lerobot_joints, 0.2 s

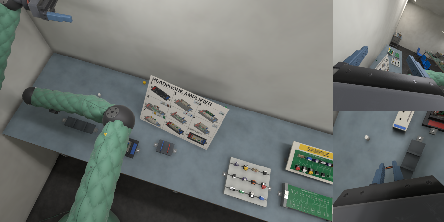R joints 82 0 -110 84 65 -97 -32, 738 170 97, 28 -45 -85, -85 -52 0, 23. L joints 62 20 -25 90 -79 65 -25, 894 27 660, 15 -99 -7, -98 -16 14, 110. Torso joints 794. Camera 374 -403 1230, 39 5 -92, 26 -96 5
{"right_j1.pos": 82.2, "right_j2.pos": -0.5, "right_j3.pos": -109.7, "right_j4.pos": 83.8, "right_j5.pos": 65.5, "right_j6.pos": -96.7, "right_j7.pos": -32.2, "right_grip.pos": 21, "left_j1.pos": 62.1, "left_j2.pos": 19.8, "left_j3.pos": -24.6, "left_j4.pos": 90.2, "left_j5.pos": -79.0, "left_j6.pos": 65.2, "left_j7.pos": -24.5, "left_grip.pos": 100, "t1.pos": 794.4}

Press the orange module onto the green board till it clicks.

{"right_j1.pos": 85.0, "right_j2.pos": 5.0, "right_j3.pos": -110.4, "right_j4.pos": 93.0, "right_j5.pos": 63.5, "right_j6.pos": -95.5, "right_j7.pos": -35.5, "right_grip.pos": 11, "left_j1.pos": 62.1, "left_j2.pos": 19.7, "left_j3.pos": -24.7, "left_j4.pos": 90.1, "left_j5.pos": -79.0, "left_j6.pos": 65.2, "left_j7.pos": -24.5, "left_grip.pos": 100, "t1.pos": 794.6}
